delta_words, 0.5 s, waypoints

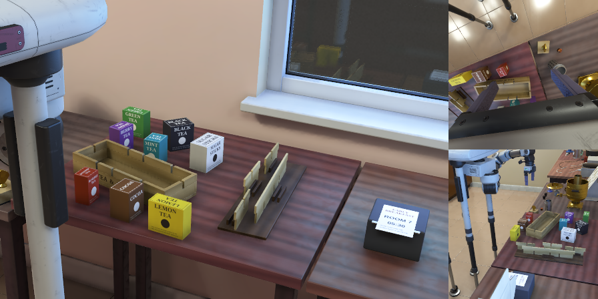R -415 468 1348, 1 100 0, -87 1 50, 110. Base. Camera 750, 2 41 91, 100 -5 0

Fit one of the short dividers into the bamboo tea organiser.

R right 123 away 2 ccw 3 close 73
